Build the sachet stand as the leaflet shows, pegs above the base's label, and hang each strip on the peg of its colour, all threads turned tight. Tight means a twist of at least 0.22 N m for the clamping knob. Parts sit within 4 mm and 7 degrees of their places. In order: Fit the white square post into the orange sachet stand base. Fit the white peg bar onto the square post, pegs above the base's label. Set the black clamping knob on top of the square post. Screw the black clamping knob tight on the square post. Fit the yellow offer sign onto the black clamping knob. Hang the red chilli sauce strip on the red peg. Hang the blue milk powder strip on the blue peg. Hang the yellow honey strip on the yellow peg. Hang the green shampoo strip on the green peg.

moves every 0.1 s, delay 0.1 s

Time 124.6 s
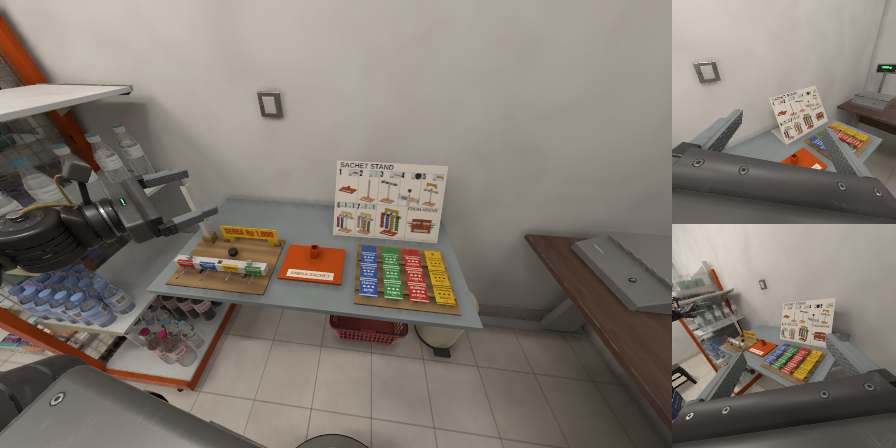C541 R623571291442507581582503558110e641603187 L432557347567507574569529434110e349582253 E517540

hold
R500498500 L500498500
R500492500e500492500 L500492500e500492500
R500483500e500483500 L500483500e500483500
R500475500e501476500 L500475500e500476501
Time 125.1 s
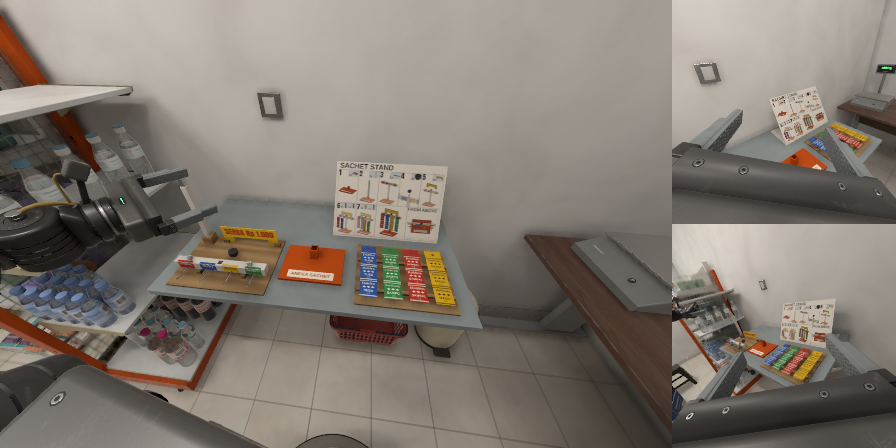C541 R623570291442507581582503558110e641603187 L432557347567507574569529434110e349583253 E517540

R500473500e502475501 L500472500e499475502
R500474500e501476501 L500474500e499476502
R500476500e500477500 L500476500e500476500
R500477500e500477500 L500478500e500477499
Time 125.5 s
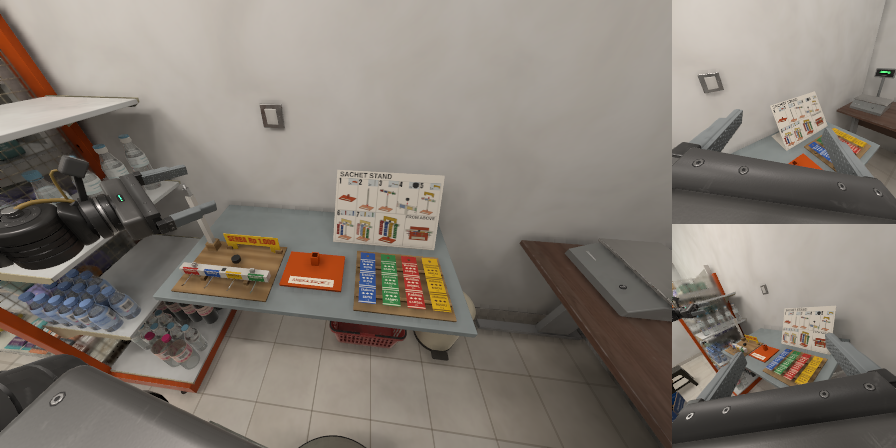C541 R623569291442507581582503558110e641603188 L432556347567507574569529434110e349582254 E517540

R500477500e500477500 L500477500e500477500
R500478499e500478500 L500478500e500478500
R500480500e499479499 L500480500e501479499
R500487500e497483498 L500487500e501484496
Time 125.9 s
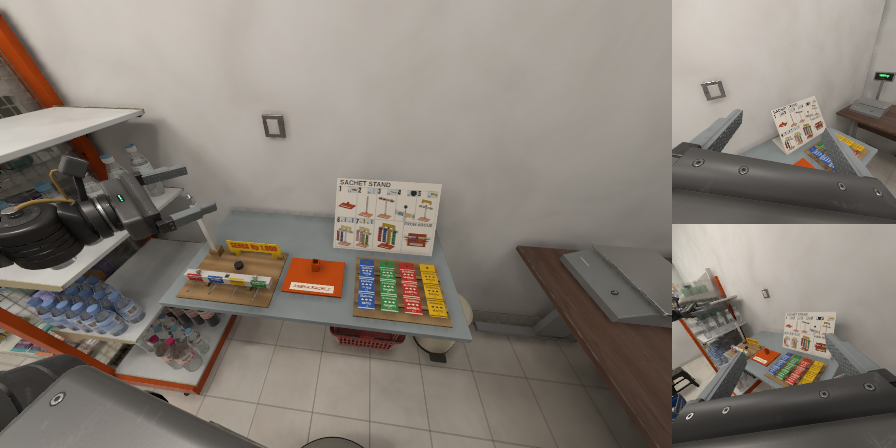C541 R623569291442507581582503558110e641603188 L432556347567507574569529434110e349582254 E517540

hold
hold
hold
hold
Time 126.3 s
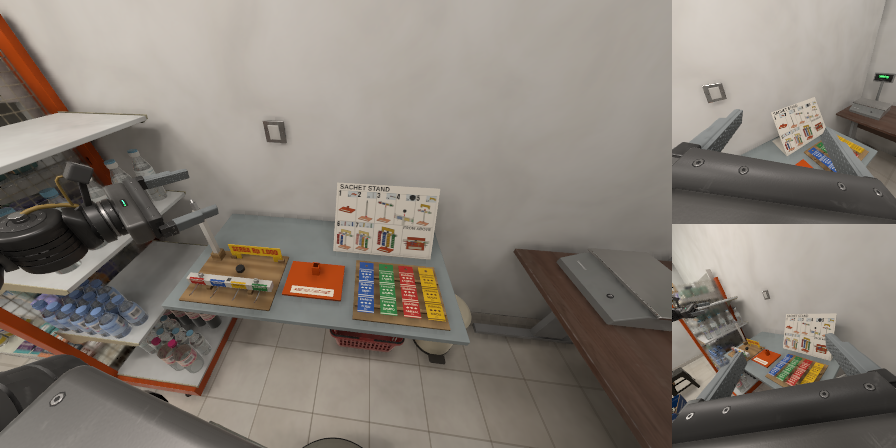C541 R623571291442507581582503558110e640603187 L432558347567507574569529434110e350582253 E517540

hold
hold
B504500506
B514500519
R500500502 L499500501 B527501537
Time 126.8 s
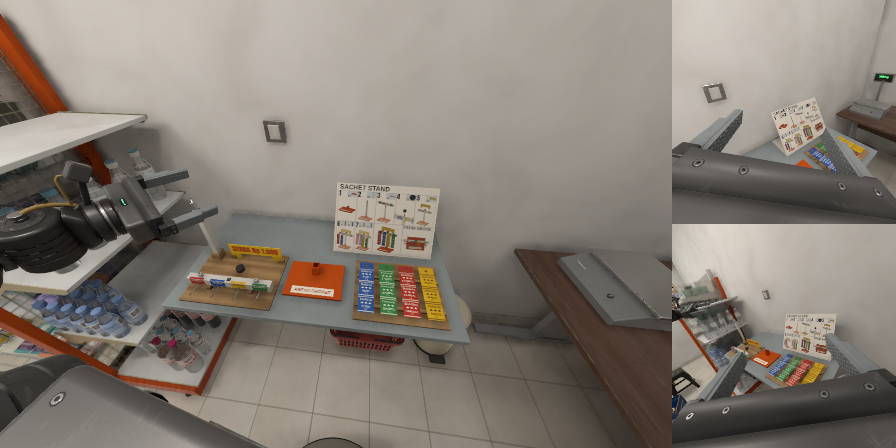C541 R623571291442507581582503558110e641603188 L432557347567507574569529434110e350582254 E517540

R500501506 Le499496497 B539502553
R500502508 B547503564
R499501506 Le497493496 B551503568
L498500500 B551503568
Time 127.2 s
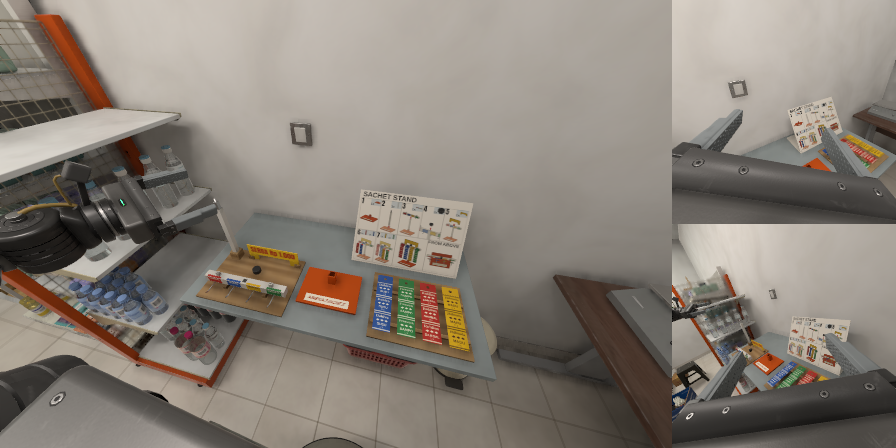C541 R623571291442507581582503558110e640603188 L431557346567507574569529434110e349581252 E517540

B547503564
B540502555
B530501540
L500499499e501503503 B517501522
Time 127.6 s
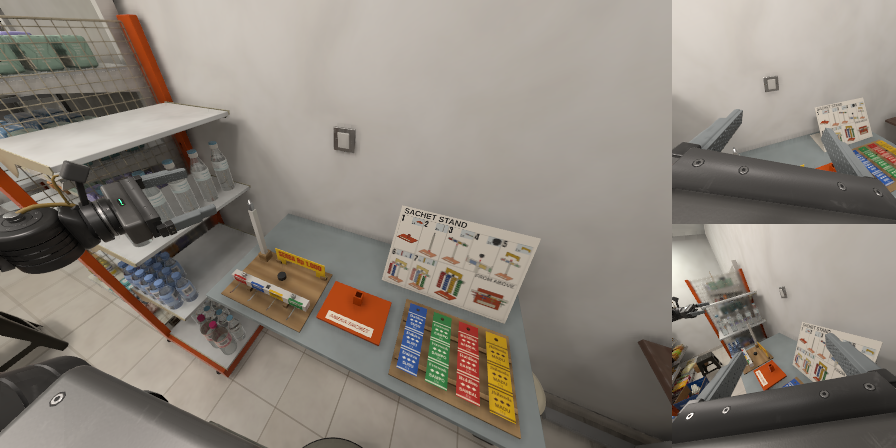C541 R623571291442507581582503558110e641602187 L431557346567507574569529434110e349580251 E517540

R500499495 L501498497e501505504
R500498493 L501498496e502507505
R500498494
hold
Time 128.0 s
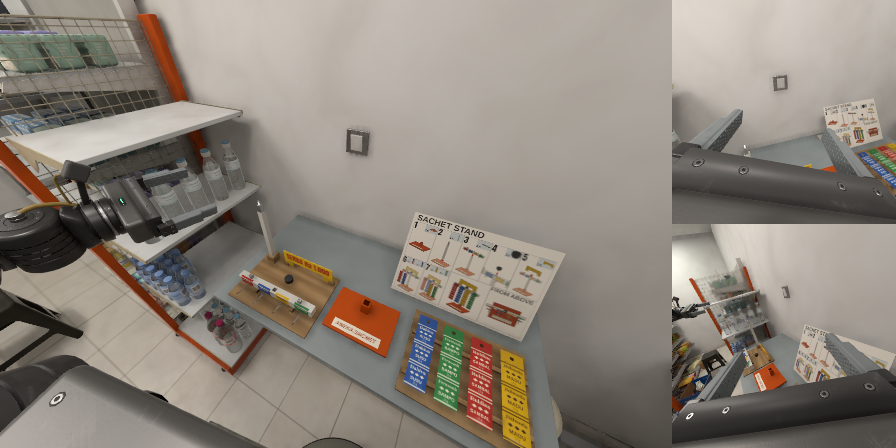C541 R623571291442507581582503558110e641602187 L432557347567507574569529434110e349581253 E517540

hold
hold
hold
hold
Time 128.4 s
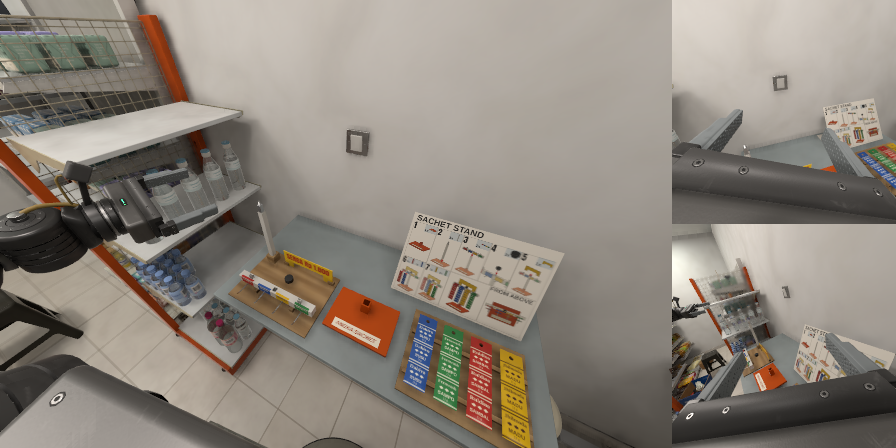C541 R623571291442507581582503558110e641602187 L432558347567507574569529434110e349582253 E517540

hold
L500500500
L500502502
L500507506
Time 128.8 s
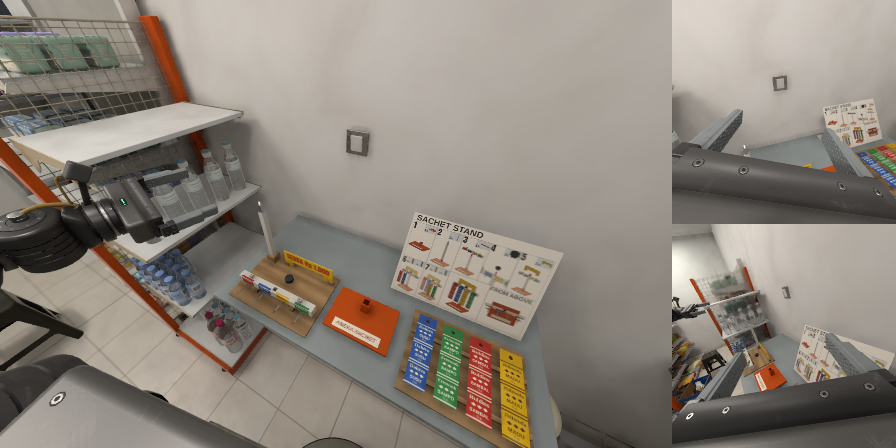C541 R623571291442507581582503558110e641603187 L432557347567507574569529434110e349582253 E517540

L499515511499500499500
L499525519500500497500
L499535526500501496460
L499541533500501495460
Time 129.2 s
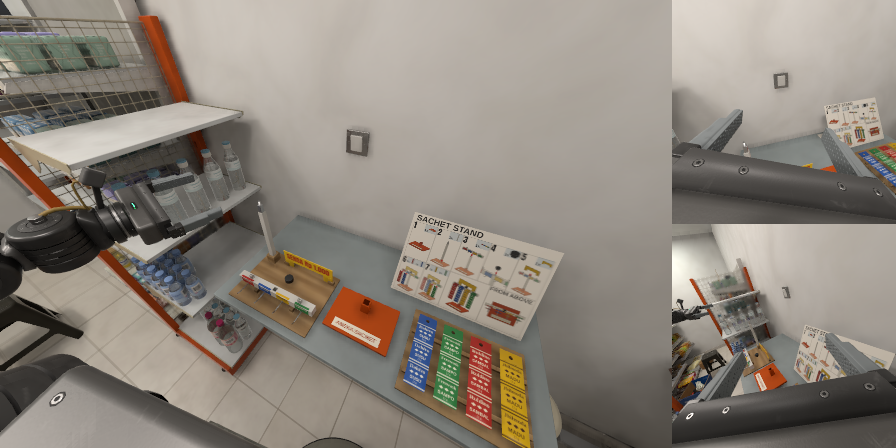C541 R623571291442507581582503558110e641603188 L432563351568506573570527434110e350584254 E517540

L499544536500501496460
L499544539498500496461e505507523
L500543541495499497500
L501540543491497498500
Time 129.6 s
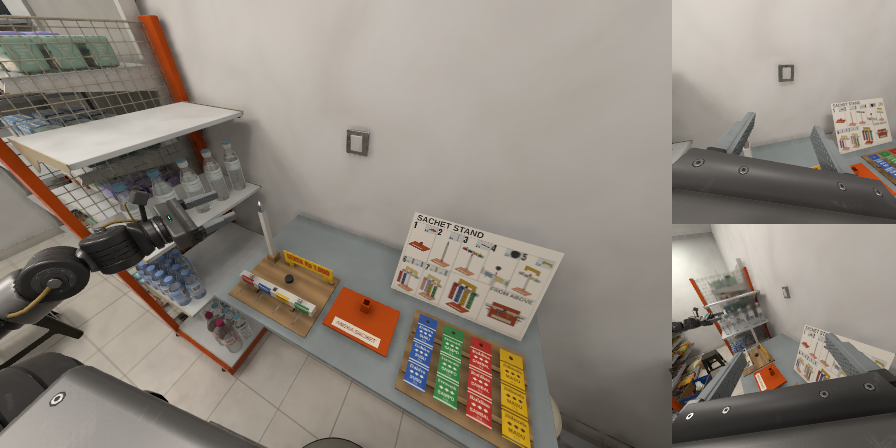C541 R623571291442507581582503558110e641602187 L431580365569503573570523433070e353589260 E517540

L501538545487495500500
L502533544484494502500
L502527540482494504500
L500521532481493505500
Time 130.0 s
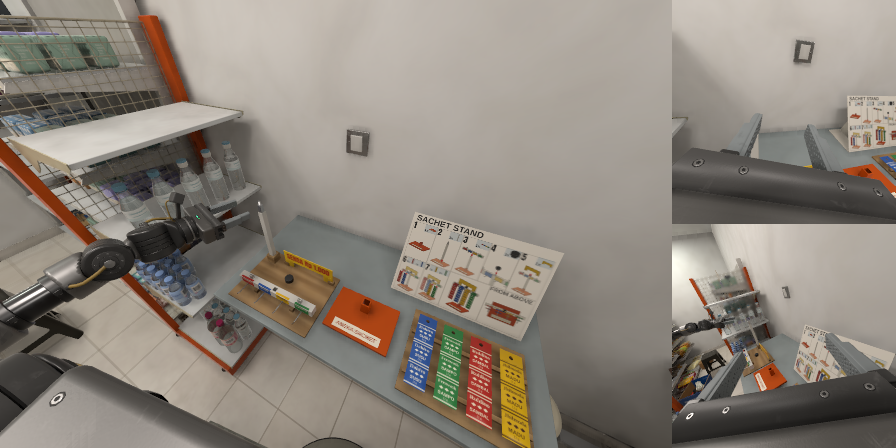C541 R623571291442507581582503558110e641602187 L432596382565514575574511433060e355586276 E517540

L499517526481493507500
L498514519481493508500
L497513516482493509500
L497513512483493509500
